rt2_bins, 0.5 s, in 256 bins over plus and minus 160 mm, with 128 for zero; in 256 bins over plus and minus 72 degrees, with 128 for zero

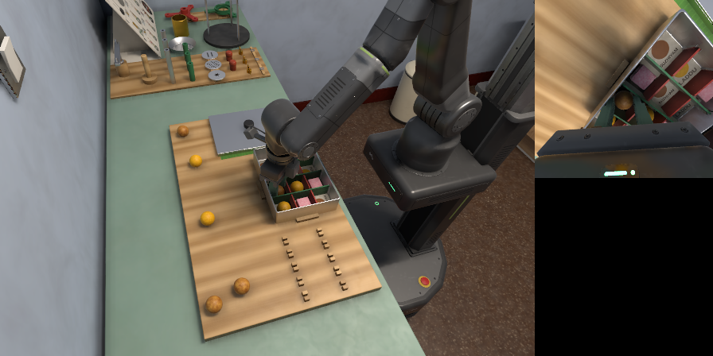R 519 29 58, -1 0 -100, -73 -68 0, 33. Base. Camera 721 536 749, -21 -61 -77, -96 28 3

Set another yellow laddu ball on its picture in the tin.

0 131 129 166 128 128 128 179 128 128 128
